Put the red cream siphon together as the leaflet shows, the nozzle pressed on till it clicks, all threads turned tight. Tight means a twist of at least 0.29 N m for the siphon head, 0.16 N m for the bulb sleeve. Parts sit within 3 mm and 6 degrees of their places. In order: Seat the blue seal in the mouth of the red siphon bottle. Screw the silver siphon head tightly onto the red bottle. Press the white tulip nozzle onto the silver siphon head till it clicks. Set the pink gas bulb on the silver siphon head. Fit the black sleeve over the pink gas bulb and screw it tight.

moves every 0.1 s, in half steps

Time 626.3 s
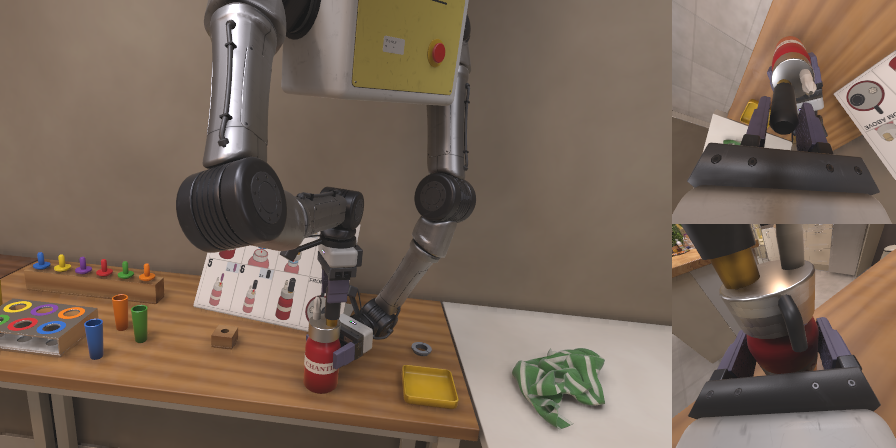C517 R502632449430509430429500571073e562551475 L506599447501600500472500596031e472536375

hold
hold
hold
L500500500500504500500
L500500500500524500500
L499500502500550500500e461516518
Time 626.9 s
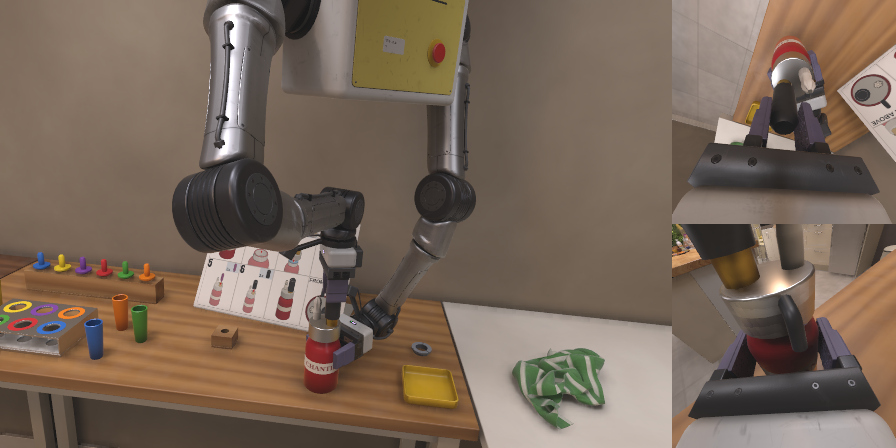C517 R502632449429509430429500571073e562551475 L506599447500600500484500599030e470536376

L499500502500578500500
L500500500500600500500e431526538
L500500500502610501500
L500500500500612500500e431526548
L500500500500612500500
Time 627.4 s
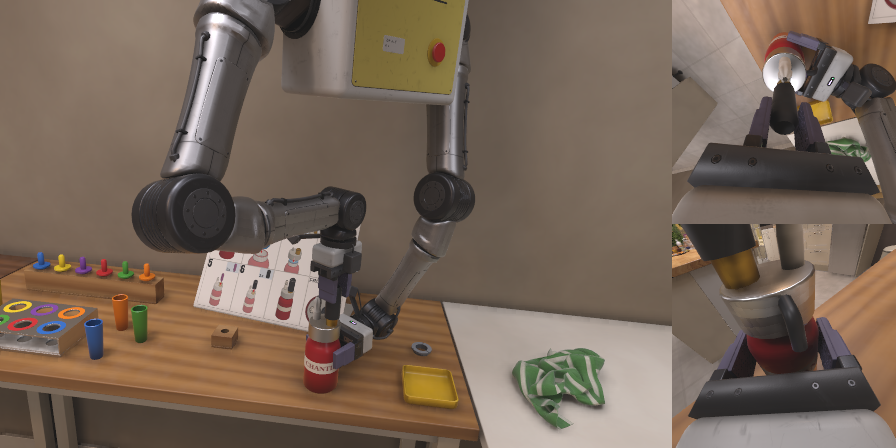C517 R502632449429509430429500571073e561551476 L506599447500600500571500570030e453543386

L500500500500612500500
L500500500500612500500e443520560
L500500500500612500500
L499500502500612500500
L500500500500612500500e454512568
